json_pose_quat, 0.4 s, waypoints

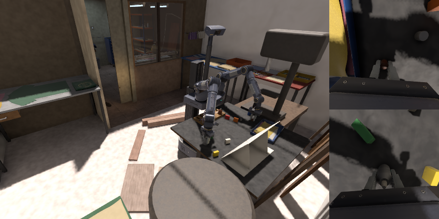R 442 -583 840, 1 0 -100, 98 -21 1, 36. L 553 56 820, 0 0 -100, -100 2 0, 20. Base. Camera 988 -1538 1759, -64 58 -51, 67 74 0
{"right": {"position": [0.442, -0.583, 0.840], "rotation": [0.002, 0.778, 0.628, 0.003], "gripper": 0.036}, "left": {"position": [0.553, 0.056, 0.820], "rotation": [0.001, 0.699, -0.715, 0.001], "gripper": 0.020}, "base": [0.000, 0.000, 0.000]}

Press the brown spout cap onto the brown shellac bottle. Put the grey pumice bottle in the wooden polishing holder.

{"right": {"position": [0.441, -0.583, 0.885], "gripper": 0.031}, "left": {"position": [0.553, 0.056, 0.842], "gripper": 0.014}}
